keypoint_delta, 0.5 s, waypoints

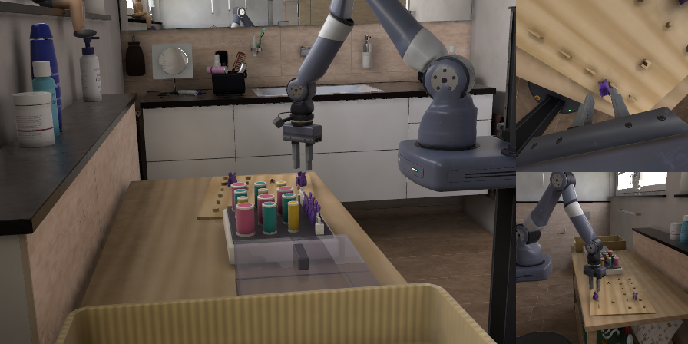R 119 405 1784, 0 100 0, -77 0 64, 32. Base. Camera 1256, -1 23 97, 100 3 0

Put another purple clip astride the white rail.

R498527503501500500500500499 B500500500
